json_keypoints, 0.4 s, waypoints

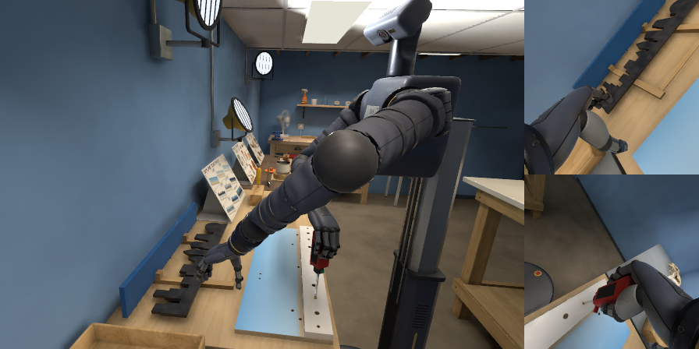R 242 162 193, 6 6 -100, -49 87 2, 36, tips 14 20 124, 21 70 125, 5 71 126, -12 72 121, -28 67 109. L 521 238 124, 0 0 -100, -94 34 0, 84, tips 15 3 124, 21 -96 125, 4 -96 125, -13 -97 122, -28 -97 106. Base. Camera 375 884 614, 7 -96 -27, -100 -8 4
{"right": {"points": [234.7, 155.4, 312.8, 255.6, 138.1, 192.6, 228.3, 186.6, 193.8], "thumb": [13.6, 20.1, 124.5], "index": [21.4, 70.1, 125.3], "middle": [4.9, 71.5, 125.6], "ring": [-12.2, 72.3, 121.0], "little": [-27.8, 66.8, 108.9]}, "left": {"points": [520.7, 238.4, 244.1, 472.3, 256.0, 124.0, 569.6, 220.6, 124.2], "thumb": [14.7, 2.6, 123.9], "index": [21.0, -96.2, 125.3], "middle": [4.0, -95.6, 125.2], "ring": [-12.8, -96.5, 121.5], "little": [-28.0, -96.9, 106.2]}, "base": [0.0, 0.0, 0.000]}

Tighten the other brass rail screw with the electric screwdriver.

{"right": {"points": [236.2, 154.8, 306.6, 253.0, 143.1, 186.7, 233.5, 178.1, 187.2], "thumb": [19.2, 62.0, 108.2], "index": [20.7, 50.3, 120.1], "middle": [5.1, 59.2, 121.7], "ring": [-12.2, 65.0, 119.2], "little": [-27.7, 66.7, 108.9]}, "left": {"points": [521.4, 239.1, 243.5, 473.0, 256.6, 123.4, 570.3, 221.2, 123.6], "thumb": [14.8, 3.4, 123.9], "index": [21.0, -96.3, 125.3], "middle": [4.0, -95.5, 125.2], "ring": [-12.8, -96.9, 121.5], "little": [-27.9, -96.1, 106.3]}, "base": [0.0, 0.0, -0.001]}
